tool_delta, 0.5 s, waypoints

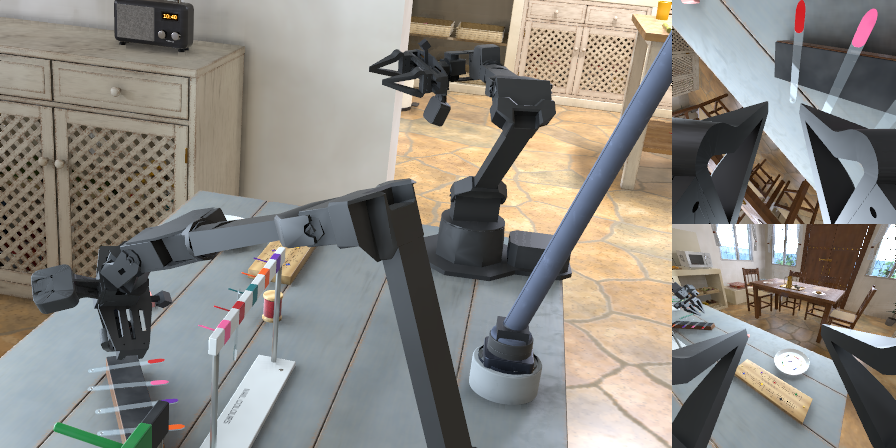R 112 340 1641, -94 12 -32, -34 -14 93, 66. L -255 583 1022, -33 83 44, 31 54 -79, 28. Camera 1473, 3 36 93, 100 -8 0

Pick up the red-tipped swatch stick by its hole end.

R500500500500500500500 L493512562500500498493
